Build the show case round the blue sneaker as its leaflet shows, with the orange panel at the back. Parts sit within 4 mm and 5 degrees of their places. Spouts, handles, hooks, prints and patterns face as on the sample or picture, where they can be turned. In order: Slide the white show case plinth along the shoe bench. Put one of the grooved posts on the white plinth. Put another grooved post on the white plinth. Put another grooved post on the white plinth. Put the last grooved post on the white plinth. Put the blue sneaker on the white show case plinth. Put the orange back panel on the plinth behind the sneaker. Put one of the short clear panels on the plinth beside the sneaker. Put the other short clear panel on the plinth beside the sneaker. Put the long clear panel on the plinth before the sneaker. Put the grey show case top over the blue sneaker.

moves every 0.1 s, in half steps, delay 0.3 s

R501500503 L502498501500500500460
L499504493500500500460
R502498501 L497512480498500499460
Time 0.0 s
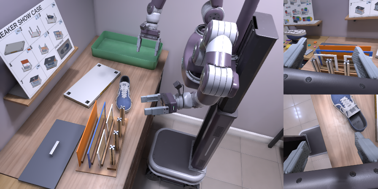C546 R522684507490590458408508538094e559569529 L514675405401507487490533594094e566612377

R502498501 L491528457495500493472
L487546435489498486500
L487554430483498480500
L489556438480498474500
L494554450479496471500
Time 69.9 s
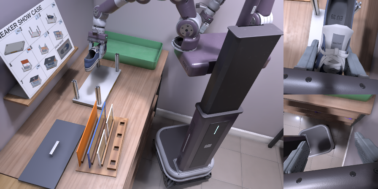C546 R602684573459590488488508599094e640570551 L451692503487589457404500528050e512600509

L505540498500498500500
L505534498
L504520497
L502508496
hold
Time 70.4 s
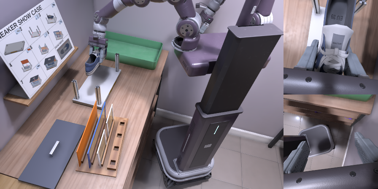C546 R602684573459590488488508599094e640570551 L452699502488589456404501527050e510604509

hold
hold
L503508499
L503524499
L503548499
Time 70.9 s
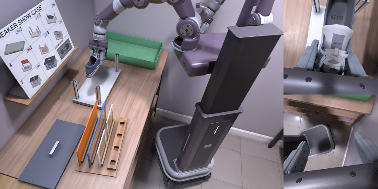C546 R602684573459590488488508599094e640570551 L452702502488589456404500527050e510606509

L504568500
L502576501
L502580501
L503582499
L503580499
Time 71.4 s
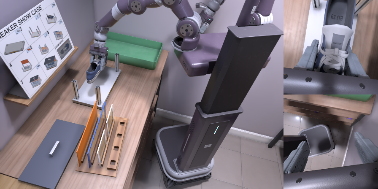C546 R602684573459590488488508599094e640570551 L452714502488589456404501527050e507614510

L503570499
L502554501
L504536500
L503520499
L503508499
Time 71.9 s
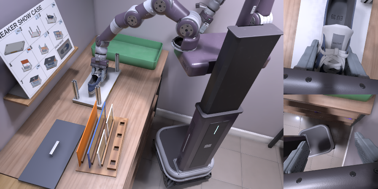C546 R602684573459590488488508599094e640570551 L452736502488589456404501527050e503632512

hold
hold
hold
L503504499500500500540
L503504499501500498540
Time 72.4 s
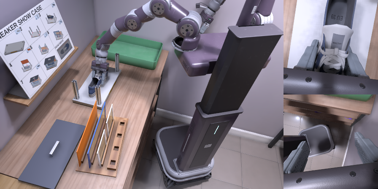C546 R602684573459590488488508599094e640570551 L452740502488589456404501527050e503637512

L501502498500500500529
hold
hold
hold
hold
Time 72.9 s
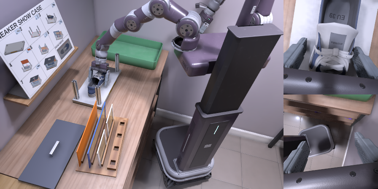C546 R602684573459590488488508599094e640570551 L452741502489589456404501527094e503638512

hold
L503480499
L503458499
L503432499
Re501500498 L504418497e513434493
Re502500496 L503408495e515430492
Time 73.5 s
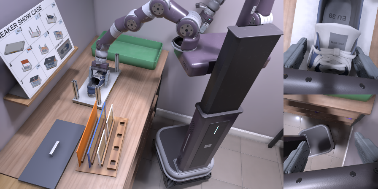C546 R602684573459590488488508599094e640570551 L452739502489589456404501527094e503636512

Re502502496 L505410487500500500460e515430488
L504418462500498500460
L507428434497496501460
L508446410496496500471
L508460394495496502500
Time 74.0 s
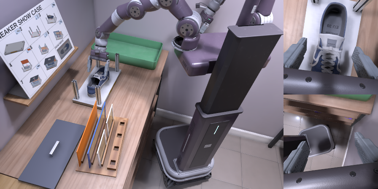C546 R602684573459590488488508599094e640570550 L452718501487589457404500528088e507618510

L507474386495494502500
L505484386495496502500
L502490382495496502500
L502494382495496502500
L501496384494496503500
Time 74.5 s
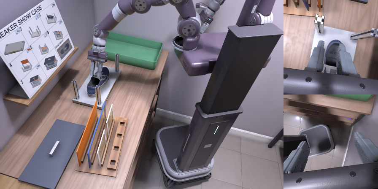C546 R602684573459590488488508599094e640570550 L453706478488588454403499524028e510606497

L501498384494496503500
L500500383494494503500
L500502383494494503500e497524445
Re498498504 L499506385494496503500e499534445
L501508386494496503500
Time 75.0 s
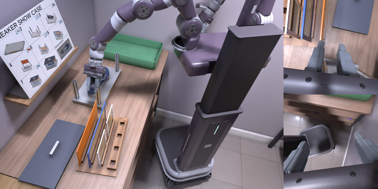C546 R602684573459590488488508599094e640570550 L453705447488586451402498521028e509606482

L500514387494496503500
L500518394495496502500
L501516420495496502500
L502510447
L501504476
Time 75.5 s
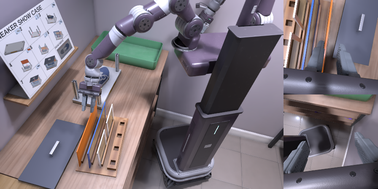C546 R602684573459590488488508599094e640570551 L452707416489584447401497516028e508614467

hold
L502498501497500501500
hold
hold
hold
